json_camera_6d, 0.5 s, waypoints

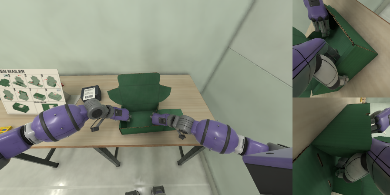R 62 121 636, -9 -14 99, -99 7 -8, 0, tips 15 40 123, 22 54 125, 6 50 125, -10 43 56. L -142 134 602, -13 37 92, -99 -1 -14, 17, tips 15 -32 123, 23 -65 125, 6 -63 125, -10 -41 60. Base. Camera 571, 0 -69 -73
{"right": {"position": [0.062, 0.121, 0.636], "rotation": [0.056, 0.988, 0.142, -0.995, 0.067, -0.078], "gripper": 0.000, "thumb": [0.015, 0.040, 0.123], "index": [0.022, 0.054, 0.125], "middle": [0.006, 0.050, 0.125], "ring": [-0.010, 0.043, 0.056]}, "left": {"position": [-0.142, 0.134, 0.602], "rotation": [0.044, 0.930, -0.364, -0.990, -0.008, -0.140], "gripper": 0.017, "thumb": [0.015, -0.032, 0.123], "index": [0.023, -0.065, 0.125], "middle": [0.006, -0.063, 0.125], "ring": [-0.010, -0.041, 0.060]}, "base": [0.000, 0.000, 0.000]}

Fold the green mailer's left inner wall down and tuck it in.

{"right": {"position": [0.064, 0.129, 0.645], "rotation": [0.046, 0.980, 0.192, -0.995, 0.062, -0.079], "gripper": 0.000, "thumb": [0.019, 0.071, 0.107], "index": [0.020, 0.038, 0.117], "middle": [0.004, 0.034, 0.116], "ring": [-0.010, 0.043, 0.056]}, "left": {"position": [-0.142, 0.134, 0.602], "rotation": [0.044, 0.929, -0.367, -0.989, -0.011, -0.145], "gripper": 0.000, "thumb": [0.018, -0.063, 0.111], "index": [0.021, -0.049, 0.120], "middle": [0.005, -0.048, 0.119], "ring": [-0.010, -0.042, 0.059]}, "base": [0.000, 0.000, 0.000]}
